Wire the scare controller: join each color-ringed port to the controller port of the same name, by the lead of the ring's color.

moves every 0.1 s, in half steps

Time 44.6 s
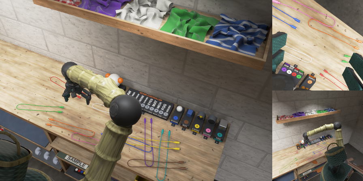C548 R414778476500600499401500516112e487683387

hold
B500500494
B500500479
B500500462
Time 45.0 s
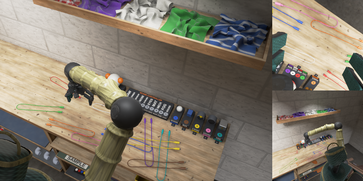C548 R420778474500600499402500521112e488683384

R505498498 B500500452
B500500454
B500500467
hold
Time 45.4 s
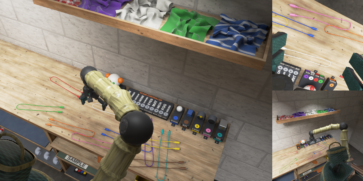C548 R439778468499600500405499532112e496683369

R492502502
hold
hold
R502498499
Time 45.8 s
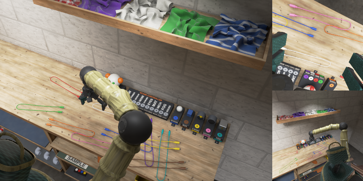C548 R438778468499600500405500532112e496683369

hold
hold
hold
hold
hold
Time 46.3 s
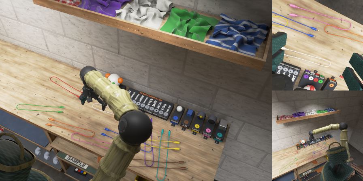C548 R438778468499600500405500532112e496683369

R500494500e500494500
R500482500e500482500
R499470498e500470500
R497462499e500462500
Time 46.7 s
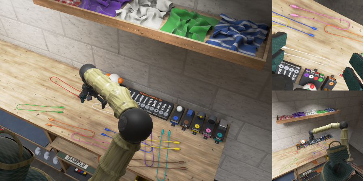C548 R438773468499600500405500532112e496680369

R498452501e499458498
R500448500e498456497
R500454500e499458498
R500460500e500460500
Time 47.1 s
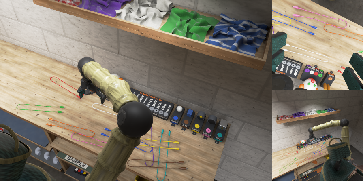C548 R438762468499600500405500532112e496670369

R498460501e500460500
R497462499e500460500
R499460498e500460500
R500458500e500460500
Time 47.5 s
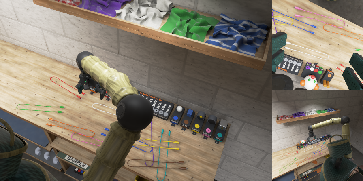C548 R438753468500600500405500532112e495662369

R500460500e500460500
R500462500e500460500
R500460500e500460500
R497460499e500460500
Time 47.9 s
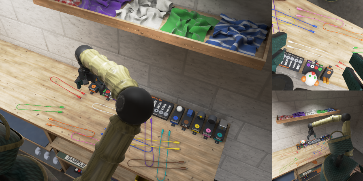C548 R438744468499600500405500532112e495653369

R497462499e501460502
R500460500e500460500
R500460500e500460500
R500460500e500460500
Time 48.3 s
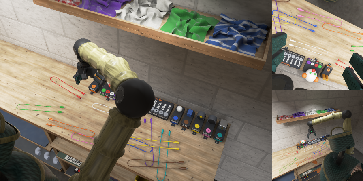C548 R438736468499600500405500532112e495644369

R500462500e501460502
R498468501e502462503
R498480501e500470504
R500492500
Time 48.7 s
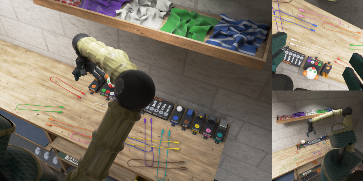C548 R438730468500600499405500532112e496636370

hold
hold
hold
R497498499
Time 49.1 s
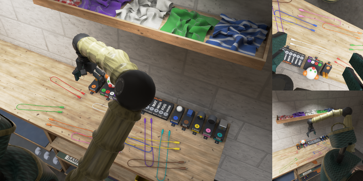C548 R438730468499600500405500532112e496636369

E499501
E489508
E474519
E465525
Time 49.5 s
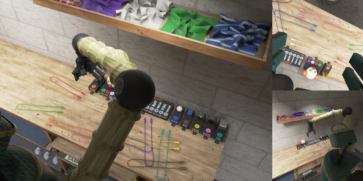C548 R438730468499600500405500532112e496636369

E472520
hold
hold
hold
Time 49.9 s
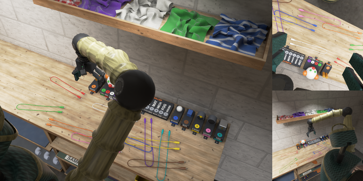C548 R438730468499600500405500532112e496636369

hold
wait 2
R504506502503496497497
R509514505506492495500
R519528510512484493486
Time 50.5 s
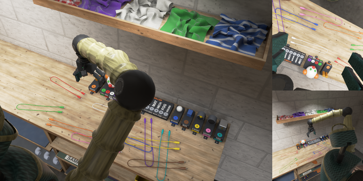C548 R439732469501600502404501529109e496636369

R531542516518478488472
R543558521527474483500e511502491
R553568526534476482480e511500488
R558574530538486487500e501494489
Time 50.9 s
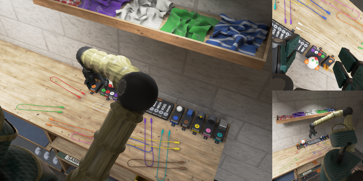C548 R448744474510597521401508512070e498636368

R561574533538500492477e482486494
R558572530536518499500e455480506
R554566528535530505484e430472519
R546556524530536509500e419474531
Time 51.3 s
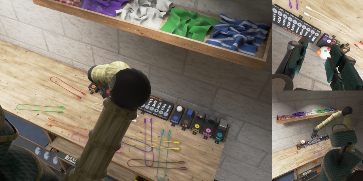C548 R462761481516587547404503528036e486631371

R542550520525540511489e442492537
R541548518520544515500e476510540
R541546518520544518500e503522541
R538544518517544517500e523532538
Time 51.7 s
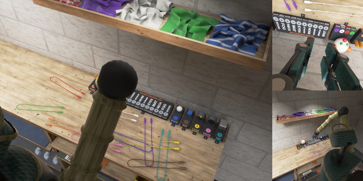C548 R470771485522582552416488553026e484634378

R534544516514546517500
R531544516512546518500
R533544514511544520500
R534548513509544521500
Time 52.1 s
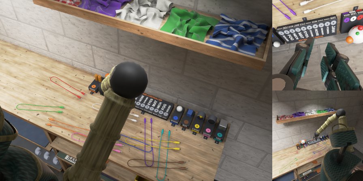C548 R477781488528581551441472576026e492643386

R533548514508544522500
R533550514503544523500
R534554516502544524500
R534560516498542525500
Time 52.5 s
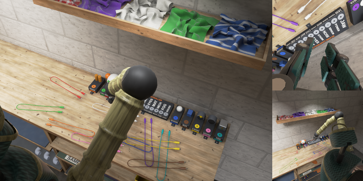C548 R485792492530585544476462589026e500653393

R536564515493540526500
R538568515487538529500e554570525
R538574515483534530500e568586522
R538582515479530531500e573602523
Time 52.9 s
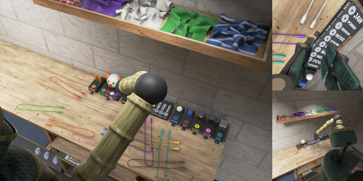C548 R493807495521594527511470595026e511669399

R536586515473526530500e570612522
R530580511473522527500e558610523
R523568509475516523500e541598521
R516546507483510517500
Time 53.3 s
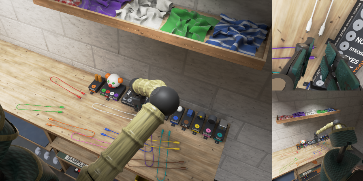C548 R500826498503600503532496595026e525696405

R508528504489506509500
R503512500495504504500
hold
hold
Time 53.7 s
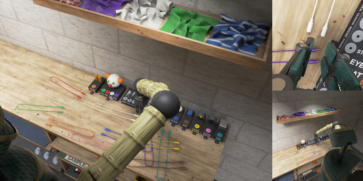C548 R501829499500600500534500594026e525698406

hold
hold
R494506502
R486514509
